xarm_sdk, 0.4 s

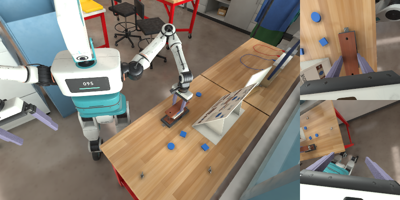R 420 -154 394, -3 26 -97, 19 -95 -26, 128. L 129 516 107, -1 0 -100, -83 -56 1, 57. Base. Camera 777 199 948, -65 12 -75, 14 99 4
right.set_servo_cartesian([419.5, -153.9, 394.1, -164.9, -1.1, 11.2])
right.set_gripper_position(850)
left.set_servo_cartesian([129.3, 516.2, 107.1, 179.6, 0.2, -55.8])
left.set_gripper_position(380)
base.move(0.0, 0.0, 0.0)

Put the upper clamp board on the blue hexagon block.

right.set_servo_cartesian([419.5, -154.0, 394.1, -164.9, -1.1, 11.2])
left.set_servo_cartesian([129.3, 516.0, 103.2, 179.6, 0.2, -55.7])
left.set_gripper_position(313)
base.move(0.2, 0.0, 0.0)
